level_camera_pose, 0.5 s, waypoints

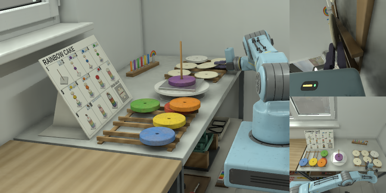R 320 535 2030, -86 15 49, 14 99 -6, 7. Base. Camera 570, -2 31 95, 100 5 0
R580634757414515549514599494007 B500500500

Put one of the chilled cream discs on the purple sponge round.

R580631757414514549512599494008
